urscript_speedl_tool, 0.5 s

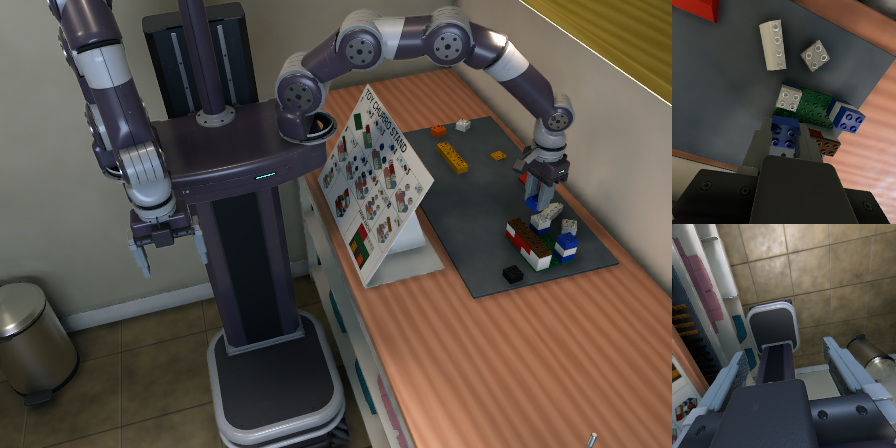R -343 751 765, 0 100 0, -96 0 -27, 94. L 404 859 1025, 0 100 -1, 44 -1 -90, 30. Base. Camera 975, -4 66 75, 100 6 0

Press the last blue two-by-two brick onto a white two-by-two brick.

speedl(in_tool([0.000, -0.001, 0.000, 0.00, 0.00, 0.00]), a=5) # right
rq_move(0) # right
speedl(in_tool([0.038, 0.005, 0.016, 0.00, 0.00, 0.19]), a=5) # left
rq_move(251) # left
set_base([0.000, 0.000, 0.000])
